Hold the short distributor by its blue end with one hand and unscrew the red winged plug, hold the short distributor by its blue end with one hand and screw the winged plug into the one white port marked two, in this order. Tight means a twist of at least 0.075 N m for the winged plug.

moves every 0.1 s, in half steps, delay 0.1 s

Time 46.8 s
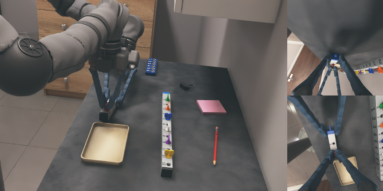C528 R484623458500600499598500479002e454560381 L487629476486571431598500480024e433581576

R500500500500552500500e500500500
R500500500500590500500e503496499
R500500500501618498500e505492498
R500500500499638497500e508486497
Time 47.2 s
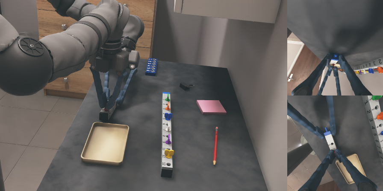C528 R484623458499600499590500457002e454560381 L487629476486571431598500480024e433581576

R500500500499646497500
R500502500501648498500
R500502500501648498500
R500502500501650498500
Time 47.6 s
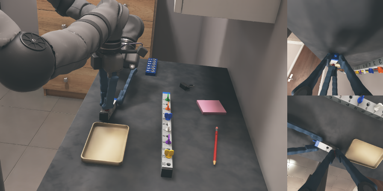C528 R484623458500600499533499406002e455558380 L487629476486571431598500480024e433581576

R500500500500650500500e509484499
R500500500498650499500e508486501
R500500500498650499500
R500502500499650497500
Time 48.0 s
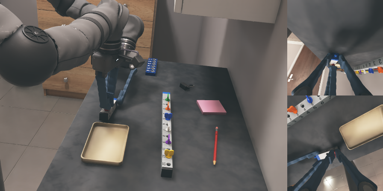C528 R484623458499600499453499412002e457555380 L487629476486571431598500480024e433581576

R500502500499650497500
R500502500501650498500
R500502500500642500500
R500502500500604500500
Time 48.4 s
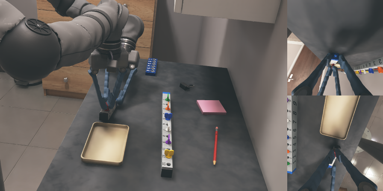C528 R484623458500600499403500476002e458552380 L487629476486571431598500480024e433581576

Re501498503
hold
hold
hold
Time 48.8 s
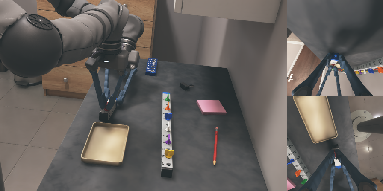C528 R484623458500600500402500521002e459551379 L487629476486571431598500480024e433581576

hold
R500500500498476499522
R500500500498448499500
R500500500499410502500
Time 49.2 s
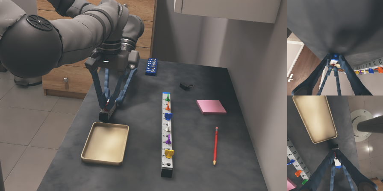C528 R484623458500600500402500519002e459551379 L487629476486571431598500480024e433581576

R500502500499380502500
R500500500499362502500e490520503
R500500500500354500500
R500498500500352500500
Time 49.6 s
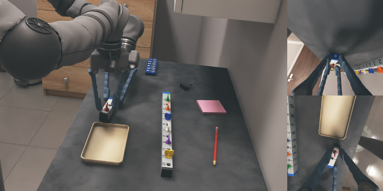C528 R484624458499600499407499462028e458552380 L487629476486571431598500480024e433581576

R500500500500350500500
R500500500499350502500
R500500500499350502500e490520503
R500498500499350502500
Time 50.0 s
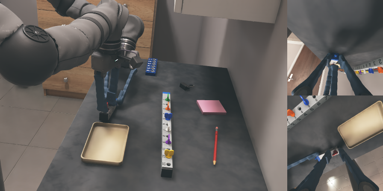C528 R484623458500600499475499403028e457556380 L487629476486571431598500480024e433581576

R500500500501350503500
R500500500501350503500
R502500501501350503500
R500500500500350500500e488520504
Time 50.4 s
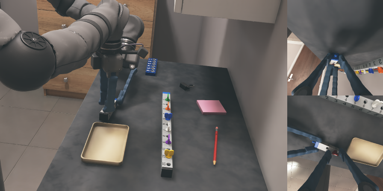C528 R484623458499600499555500417028e455558381 L487629476486571431598500480024e433581576

R500500500500362500472
R500500500500422500500
R500500500500494500500
R500500500500566500500
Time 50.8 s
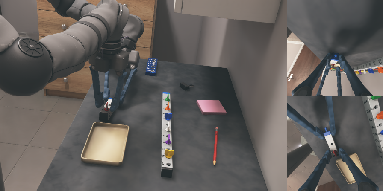C528 R484623458500600499594500466028e454561381 L487629476486571431598500480024e433581576

R500500500501612498500
R500500500501636498500e508486497
R500500500501646498500e506486496
R500500500501648498500e507486498
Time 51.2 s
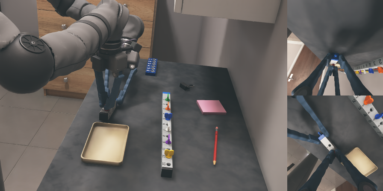C528 R484623458500600499568499427002e455559381 L487629476486571431598500480024e433581576

R500500500500650500500e509484499
R500500500500650500500e509484499
R500498500499650497500e509482499
R500500500499650497500
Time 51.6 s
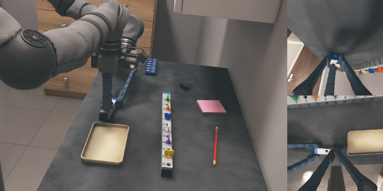C528 R484623458499600499493499400002e456556380 L487629476486571431598500480024e433581576

R500500500499650497500
R500500500501650498500
R500500500500650500500
R500500500500650500500e509484499
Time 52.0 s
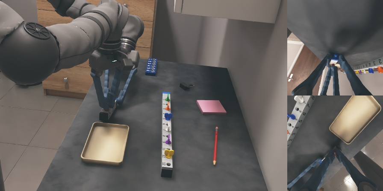C528 R484623458500600499421500439002e458553380 L487629476486570430598500480024e433581576

R500500500500638500522e506486500
R500500500498578499500e504494501
R500500500500506500500
R500500500500434500500
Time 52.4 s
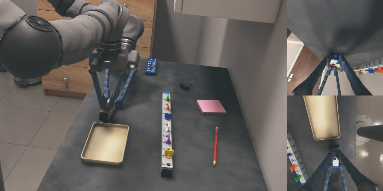C528 R484623458500600499400500509003e459551380 L487629476486570430598500480024e433581576

R500500500499388502500
R500500500499364502500
R500500500499354502500
R500500500500352500500e489522500
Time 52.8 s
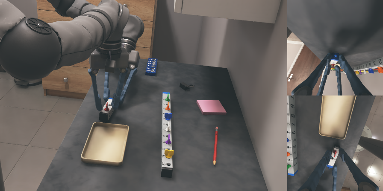C528 R484623458499600499408499462028e458552380 L487629476486571431598500480024e433581576

R500500500502350501500e489524502
R500500500502350501500e489524502
R500500500499350502500e490520503
R500500500500350500500
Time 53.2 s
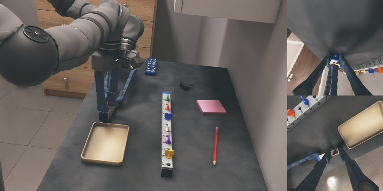C528 R484623458499600499466499406028e457556380 L487629476486571431598500480024e433581576

R500500500499350502500
R500500500500350500500
R500500500499352502500
R498500499501352503500e489520502
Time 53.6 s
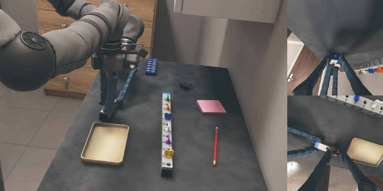C528 R484623458500600499556499417028e455559381 L487629476486571431598500480024e433581576

R500500500501358503500
R500500500502396501500
hold
hold
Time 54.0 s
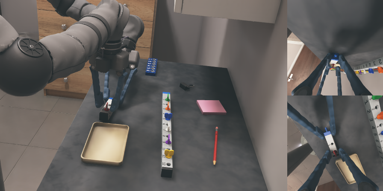C528 R484623458499600499596500473028e454561381 L487629476486571431598500480024e433581576

R502500501500494500500
hold
hold
hold
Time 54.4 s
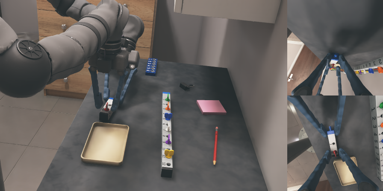C528 R484623458500600499598500479028e454561381 L487629476486571431598500480024e433581576

R500500500500524500472
R500500500500552500500
R500500500498592499500
R500500500499620497500
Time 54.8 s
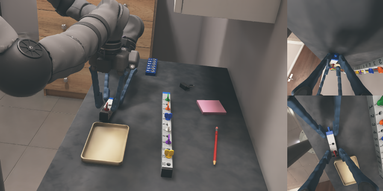C528 R484623458499600499595500469028e454561381 L487629476486571431598500480024e433581576

R498500499499638497500e508488497
R498500499501646498500e506488496
R500500500501648498500e506488496
R500500500501648498500e508484497
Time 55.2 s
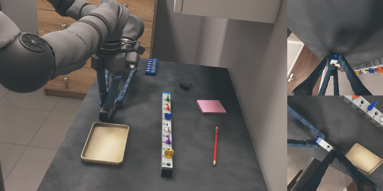C528 R484624458500600499552499415002e455558381 L487629476486570430598500480024e433581576

R500500500500650500500e510482497
R500498500500650500500e510482497
R500498500500650500500e509482499
R500500500499650497500e509482499 L500500500
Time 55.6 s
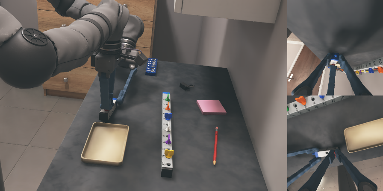C528 R484624458499600499462499407002e457555380 L487629476486570430598500480024e433581576

R500500500499650497500e509482499
R500500500499650497500e509482499
R500500500500650500500
R500500500500638500522
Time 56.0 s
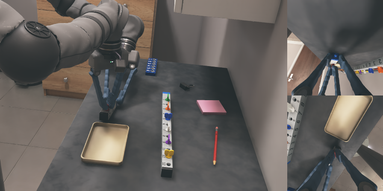C528 R484624458500600499406500466002e458552380 L487629476486570430598500480024e433581576

R500500500500578500500
R500500500500506500500
R500500500500434500500
R500500500500388500500
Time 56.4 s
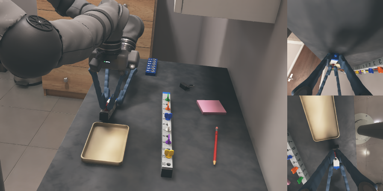C528 R484624458500600499400500507009e459551380 L487629476486571430598500480024e433581576

R500500500499364502500e490520503
R500500500499354502500
R500500500499352502500
R500500500500350500500
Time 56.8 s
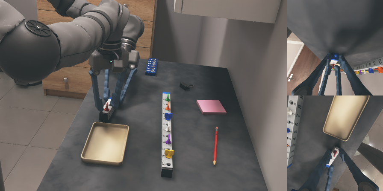C528 R484624458499600499417499444028e458553380 L487629476486571431598500480024e433581576

R500500500500350500500
R500500500502350501500e489520502
R500500500499352502500e489522502
R500500500499352502500
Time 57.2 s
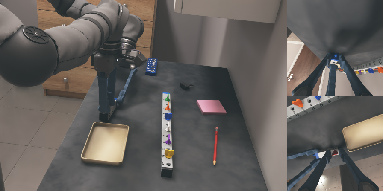C528 R484623458500600499486499401028e456556380 L487629476486571431598500480024e433581576

R500500500499350502500
R500500500501350503500
R498500499501350503500
R500500500502362501472
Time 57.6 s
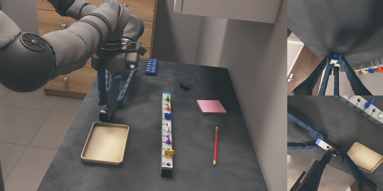C528 R484624458499600499571500430028e455559381 L487629476486571431598500480024e433581576

R500500500500422500500e493512502
R500500500500494500500e497506501
R500500500500566500500e502498501
R499500502501612498500
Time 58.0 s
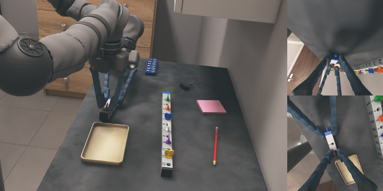C528 R484624458499600499594500465003e454561381 L487629476486571431598500480024e433581576

R500500500499636497500
R500500500499646497500
R500500500501648498500
R500500500501650498500e508486497
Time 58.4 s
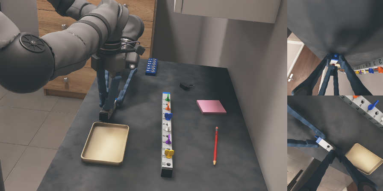C528 R484624458500600499543499410002e456557380 L487629476486571431598500480024e433581576

R500500500501650498500e507488498
R500500500498650499500e506486500
R500500500498650499500
R500500500498650499500
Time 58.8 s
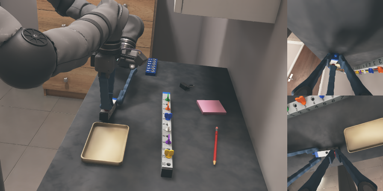C528 R484624458500600499472499404002e456556380 L487629476486571431598500480024e433581576

R500500500501650498500
R500500500501650498500
R500500500501648498500e507486498
R500500500498642499500e506486500
